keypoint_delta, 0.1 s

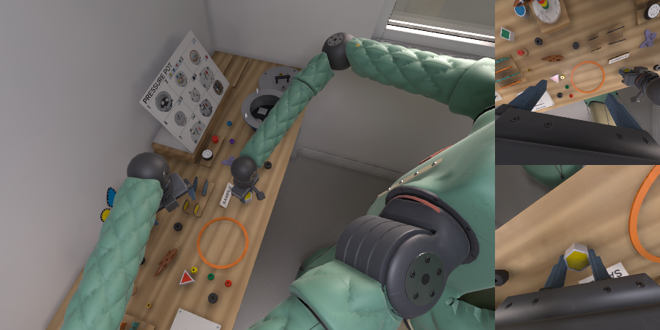R -48 1049 474, 0 100 0, -59 0 -81, 40. L -237 756 307, 0 100 0, 79 0 61, 110. Base. Camera 1073, -4 86 50, 100 4 0

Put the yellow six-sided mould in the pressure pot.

R500492500497499496503499505 L500500500500500500500500500 B500500500
